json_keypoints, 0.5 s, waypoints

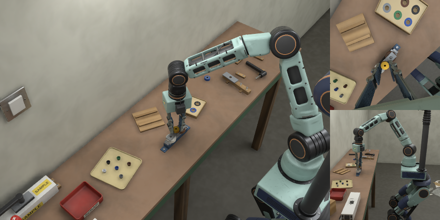R 468 192 76, 0 0 -100, -49 -87 0, 26. Base. Camera -153 900 1186, 47 -49 -73, -72 -69 0
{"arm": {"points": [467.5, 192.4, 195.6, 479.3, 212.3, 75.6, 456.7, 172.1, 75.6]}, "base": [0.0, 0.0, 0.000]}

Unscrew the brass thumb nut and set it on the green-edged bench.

{"arm": {"points": [467.8, 192.5, 199.4, 463.7, 200.8, 79.3, 473.2, 182.8, 79.5]}, "base": [0.0, 0.1, -0.001]}
